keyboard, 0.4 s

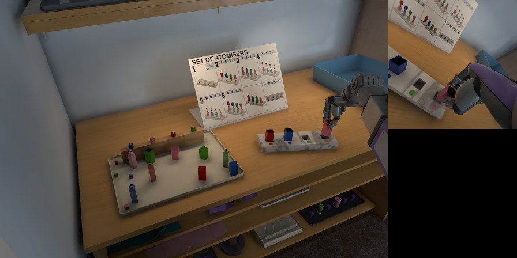R 465 573 830, 0 100 0, -2 0 100, 19, tips 14 28 122, 23 61 122, 6 62 122, -8 29 64, -17 31 56. Base. Camera 1466, -3 57 82, 100 5 0

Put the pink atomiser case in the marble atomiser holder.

> a2 f5 w1 e2 j1 x15
